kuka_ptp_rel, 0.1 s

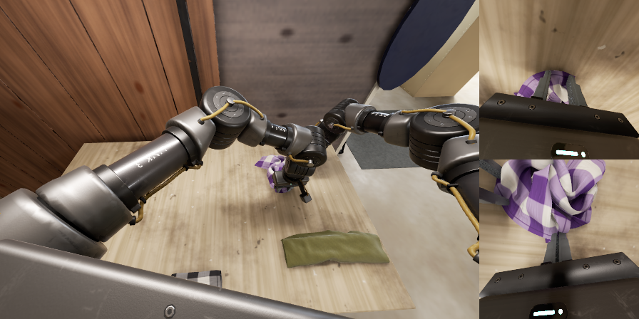R joints 87 13 -120 58 -48 29 20, 633 -135 842, -7 33 -94, 84 53 13, 2. L joints 87 -19 -117 67 -67 -2 16, 511 -86 835, 17 5 -98, -30 95 0, 32. Torso joints 757. Base. Camera 125 14 1448, 63 12 -77, 18 -98 0

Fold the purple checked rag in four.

R: GRIP(0.5)
L: GRIP(31.4)
